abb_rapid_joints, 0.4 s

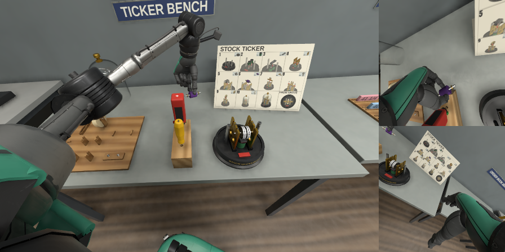R joints 27 67 21 120 83 -100 6, 417 -360 1097, 0 -1 -100, 94 35 0, 96, tips 15 -12 123, 21 106 124, 4 106 125, -13 107 122, -28 104 102. L joints 87 34 -62 68 63 -111 75, 588 236 977, -38 -30 -87, -53 -70 48, 9, tips 16 -30 124, 16 -63 125, 7 -45 63, -10 -43 56, -22 -42 51. Torso joints 230. Base. Head 24 38. Camera 140 34 1283, 62 32 -71, 40 -92 -6
T_ROB_R: MoveAbsJ [27.4,66.5,21.0,120.0,83.0,-99.9,5.9], vmax, fine, tool0;
T_ROB_R: g_MoveTo 96.0;
T_ROB_R: Set_thumb [15.0,-12.0,123.1];
T_ROB_R: Set_index [21.1,105.7,124.2];
T_ROB_R: Set_middle [4.0,106.2,125.3];
T_ROB_R: Set_ring [-12.5,106.7,121.6];
T_ROB_R: Set_little [-28.1,104.4,102.2];
T_ROB_L: MoveAbsJ [87.5,33.9,-62.0,67.9,62.9,-110.6,75.1], vmax, fine, tool0;
T_ROB_L: g_MoveTo 8.7;
T_ROB_L: Set_thumb [16.3,-30.2,124.2];
T_ROB_L: Set_index [16.4,-62.9,124.9];
T_ROB_L: Set_middle [6.8,-44.8,62.9];
T_ROB_L: Set_ring [-9.9,-43.3,55.7];
T_ROB_L: Set_little [-21.7,-41.8,51.2];
Set_torso [230.3];
Set_base [0.0,0.0,0.0];
Set_head [23.7,38.3];

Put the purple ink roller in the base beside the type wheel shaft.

T_ROB_R: MoveAbsJ [27.3,66.4,21.0,120.1,82.9,-99.8,5.9], vmax, fine, tool0;
T_ROB_R: Set_thumb [14.9,-11.9,123.1];
T_ROB_R: Set_index [21.1,105.6,124.3];
T_ROB_R: Set_middle [3.9,106.2,125.3];
T_ROB_L: MoveAbsJ [92.9,24.0,-68.0,60.7,77.4,-109.2,72.2], vmax, fine, tool0;
T_ROB_L: g_MoveTo 0.0;
T_ROB_L: Set_thumb [18.3,-48.2,118.7];
T_ROB_L: Set_index [18.5,-46.1,119.0];
T_ROB_L: Set_middle [6.8,-44.8,62.8];
T_ROB_L: Set_ring [-10.1,-43.6,55.5];
T_ROB_L: Set_little [-21.1,-40.9,52.0];
Set_base [0.1,-0.2,0.0];
